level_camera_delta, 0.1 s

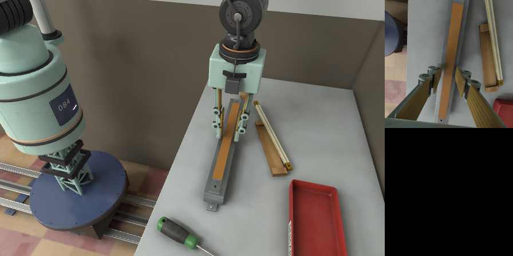R 102 526 552, 0 100 0, 96 0 -27, 38. Camera 600, 0 68 73, 100 1 0

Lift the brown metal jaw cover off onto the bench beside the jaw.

R500508501500500500500
